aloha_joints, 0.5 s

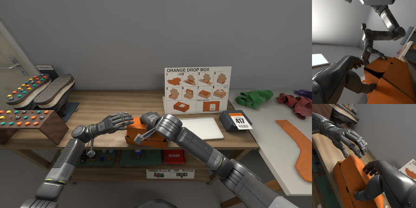R joints 37 14 -52 115 15 -80 32, 433 46 911, 18 11 -98, 84 50 21, 69, tips 18 2 124, 21 88 126, 4 85 126, -12 86 122, -28 87 109. L joints 15 27 -9 80 132 -75 -119, 453 143 917, 45 -83 -33, 26 47 -84, 72, tips 25 -11 125, 21 -98 125, 4 -98 125, -12 -98 122, -28 -99 105. Torso joints 312. Base. Head 0 42. Camera 83 0 1408, 73 0 -69, 0 -100 0
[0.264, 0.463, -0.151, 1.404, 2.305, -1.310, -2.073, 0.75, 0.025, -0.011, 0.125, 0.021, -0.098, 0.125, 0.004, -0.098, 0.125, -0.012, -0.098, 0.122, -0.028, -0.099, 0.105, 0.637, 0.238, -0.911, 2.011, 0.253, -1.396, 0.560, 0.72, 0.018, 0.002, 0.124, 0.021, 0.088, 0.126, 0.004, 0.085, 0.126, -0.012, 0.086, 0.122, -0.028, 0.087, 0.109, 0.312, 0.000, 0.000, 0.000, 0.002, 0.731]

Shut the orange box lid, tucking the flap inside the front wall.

[0.264, 0.481, -0.140, 1.445, 2.308, -1.291, -2.028, 1.00, 0.017, 0.017, 0.120, 0.021, -0.098, 0.125, 0.004, -0.099, 0.125, -0.012, -0.098, 0.121, -0.028, -0.099, 0.105, 0.761, 0.210, -0.894, 2.033, 0.398, -1.559, 0.562, 0.42, 0.008, 0.016, 0.123, 0.023, 0.062, 0.122, 0.004, 0.083, 0.125, -0.012, 0.086, 0.122, -0.028, 0.087, 0.109, 0.312, 0.000, 0.000, 0.000, 0.002, 0.731]
